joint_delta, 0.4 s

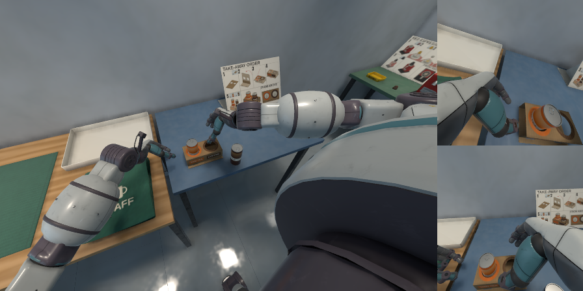R joints 12 77 -20 134 25 -57 109, 551 -339 198, 31 42 -85, 80 -60 0, 82, tips 21 7 153, 30 109 155, 6 109 154. L joints 51 23 -58 98 43 -57 78, 642 -159 97, -24 -69 -68, -95 2 31, 25, tips 21 -26 153, 22 -90 155, 9 -54 93. Torso joints 544. Base. Head -38 50. Camera 120 -48 719, 50 -40 -77, -62 -79 0

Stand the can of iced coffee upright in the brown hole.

R409686467521386623747503t500499500i500501500m500501500 L499500500500499500500499t500500500i500500499m500500500 B500500500
